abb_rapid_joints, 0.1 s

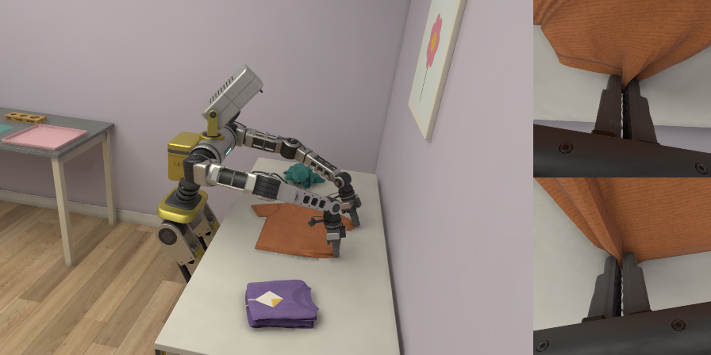R joints 95 22 -120 64 -83 56 -136, 608 -171 796, 25 -1 -97, 2 100 0, 4. L joints 83 8 -102 38 -90 49 -168, 689 89 798, 44 -16 -88, 35 94 0, 4. Torso joints 335. Base. Camera 514 -1608 1735, -13 90 -41, 98 18 8
T_ROB_R: MoveAbsJ [95.1,21.9,-120.0,64.3,-83.5,56.4,-136.4], vmax, fine, tool0;
T_ROB_R: g_MoveTo 4.2;
T_ROB_L: MoveAbsJ [82.8,8.2,-102.3,38.1,-90.0,48.5,-167.6], vmax, fine, tool0;
T_ROB_L: g_MoveTo 4.1;
Set_torso [334.8];
Set_base [0.0,0.0,0.0];

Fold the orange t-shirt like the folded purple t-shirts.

T_ROB_R: MoveAbsJ [95.8,22.9,-120.3,66.6,-84.5,55.4,-135.2], vmax, fine, tool0;
T_ROB_R: g_MoveTo 5.5;
T_ROB_L: MoveAbsJ [84.3,10.4,-103.4,43.4,-91.6,48.2,-162.8], vmax, fine, tool0;
T_ROB_L: g_MoveTo 5.4;
